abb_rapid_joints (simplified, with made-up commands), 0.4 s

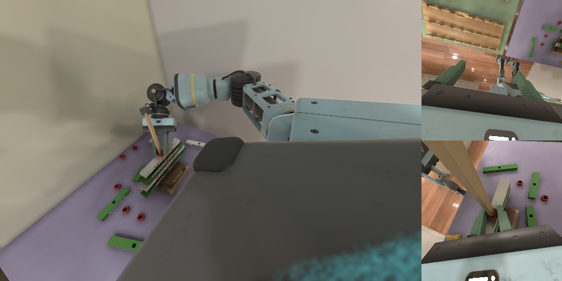R joints 108 59 -89 84 -48 87 -98, 474 -290 155, -34 63 -69, 88 48 0, 24. L joints 23 140 34 89 143 -108 26, 372 344 548, 0 0 -100, 0 -100 0, 110. Torso joints 403. Base. Head -63 45. Camera 152 -72 550, 32 -63 -71, -89 -46 0
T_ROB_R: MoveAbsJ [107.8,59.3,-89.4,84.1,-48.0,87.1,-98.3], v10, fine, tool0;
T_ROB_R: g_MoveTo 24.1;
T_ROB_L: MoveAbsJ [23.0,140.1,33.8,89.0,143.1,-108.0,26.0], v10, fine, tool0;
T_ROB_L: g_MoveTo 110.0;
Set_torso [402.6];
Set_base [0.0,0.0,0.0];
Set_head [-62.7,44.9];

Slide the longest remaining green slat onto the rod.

T_ROB_R: MoveAbsJ [107.8,59.4,-89.3,83.8,-47.9,87.1,-98.1], v10, fine, tool0;
T_ROB_R: g_MoveTo 38.1;
